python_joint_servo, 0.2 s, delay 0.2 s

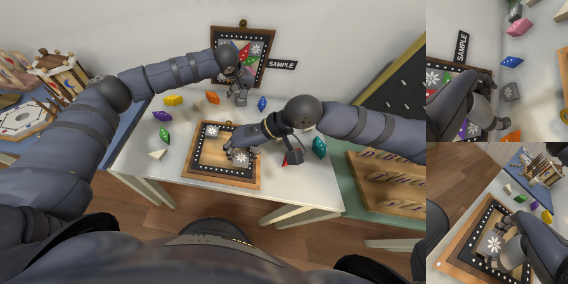R joints 79 46 -84 127 90 -57 -11, 365 -42 65, -1 -1 -100, 1 100 -1, 44, tips 15 13 124, 24 72 125, 7 72 125, -10 43 56, -22 42 51. L joints 82 18 -80 84 55 -62 5, 646 -17 95, 32 21 -92, -55 84 0, 45, tips 15 -6 124, 15 -87 125, 6 -44 74, -10 -40 66, -22 -39 60. Torso joints 591. Base. Camera 121 11 490, 56 8 -83, 14 -99 0
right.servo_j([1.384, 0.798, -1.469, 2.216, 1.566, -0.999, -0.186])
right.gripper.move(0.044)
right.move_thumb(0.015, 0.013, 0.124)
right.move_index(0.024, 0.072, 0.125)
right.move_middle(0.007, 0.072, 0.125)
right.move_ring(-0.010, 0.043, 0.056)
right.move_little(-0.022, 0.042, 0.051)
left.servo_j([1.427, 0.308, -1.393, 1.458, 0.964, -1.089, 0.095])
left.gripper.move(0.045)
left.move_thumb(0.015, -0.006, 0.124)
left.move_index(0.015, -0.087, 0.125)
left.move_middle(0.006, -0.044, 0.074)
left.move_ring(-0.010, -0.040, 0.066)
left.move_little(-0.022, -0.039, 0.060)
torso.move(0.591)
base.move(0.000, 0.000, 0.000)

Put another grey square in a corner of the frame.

right.servo_j([1.358, 0.803, -1.481, 2.218, 1.532, -0.975, -0.194])
right.gripper.move(0.029)
right.move_thumb(0.016, 0.027, 0.123)
right.move_index(0.023, 0.066, 0.124)
right.move_middle(0.006, 0.064, 0.123)
right.move_ring(-0.011, 0.043, 0.055)
right.move_little(-0.021, 0.042, 0.051)
left.servo_j([1.412, 0.248, -1.435, 1.270, 1.080, -0.870, -0.289])
